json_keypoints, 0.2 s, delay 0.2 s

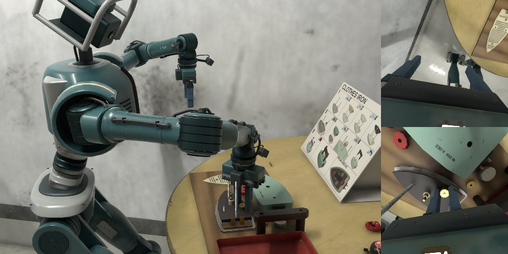R 441 -173 831, 0 0 -100, 75 -66 0, 20. L 340 297 1008, 0 1 -100, 0 -100 -1, 110. Base. Camera 203 -1235 1467, 9 93 -35, 99 -10 -4
{"right": {"points": [440.8, -173.6, 950.9, 425.6, -160.1, 831.0, 455.9, -186.6, 830.9]}, "left": {"points": [340.8, 296.5, 1128.4, 340.4, 232.2, 1008.0, 340.6, 362.2, 1008.7]}, "base": [0.0, 0.0, 0.000]}

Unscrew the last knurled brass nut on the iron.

{"right": {"points": [441.5, -173.8, 951.0, 413.9, -177.8, 831.1, 468.6, -169.5, 830.9]}, "left": {"points": [340.7, 296.3, 1128.3, 340.4, 232.0, 1007.9, 340.5, 362.0, 1008.7]}, "base": [-0.2, 0.1, 0.000]}
